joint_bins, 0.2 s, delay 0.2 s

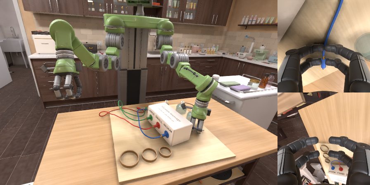R joints 31 36 54 40 140 140 -65, 634 -463 225, 40 2 -92, -89 24 -38, 21, tips 19 -18 130, 18 18 130, -18 18 131, -18 -18 131. L joints -8 55 26 7 34 -107 1, 691 111 10, 0 0 -100, -76 65 0, 0, tips 19 8 130, 18 -6 130, -18 -11 129, -18 11 129. Torso joints 667. Base. Camera 1151 -380 479, -86 31 -41, 32 95 5

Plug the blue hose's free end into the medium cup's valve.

128 128 128 128 128 128 128 42 128 128 128 128 128 128 128 128 128 128 128 128 128 128 130 127 129 126 129 1 128 128 128 128 128 128 128 128 128 128 128 128 128 128 128 128
